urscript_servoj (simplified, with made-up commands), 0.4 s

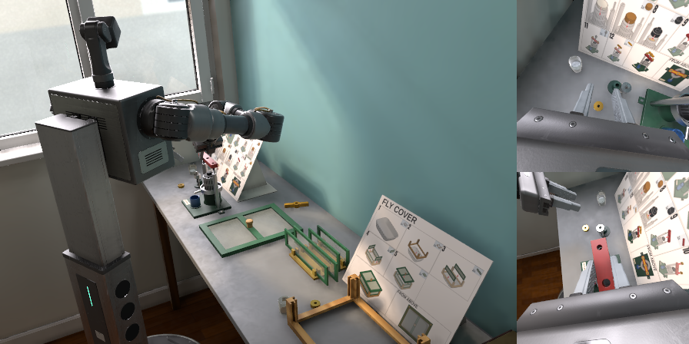R joints 71 18 -83 109 -59 -31 -76, 499 38 215, 29 52 -80, 87 -49 0, 28. L joints 65 54 -96 114 -24 -43 -80, 553 257 144, 63 -23 -74, -33 -94 0, 34. Torso joints 855. Base. Camera -925 -1329 1002, 72 56 -41, 58 -81 -7
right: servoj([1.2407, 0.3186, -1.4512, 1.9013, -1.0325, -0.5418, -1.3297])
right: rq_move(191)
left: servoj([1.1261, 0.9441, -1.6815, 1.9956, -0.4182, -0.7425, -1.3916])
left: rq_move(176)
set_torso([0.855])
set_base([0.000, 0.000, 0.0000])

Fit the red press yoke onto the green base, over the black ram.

right: servoj([1.2213, 0.3189, -1.4594, 1.8893, -1.0131, -0.5530, -1.3554])
right: rq_move(216)
left: servoj([1.1255, 0.9452, -1.6817, 1.9976, -0.4167, -0.7439, -1.3927])
set_base([0.000, 0.000, -0.0001])
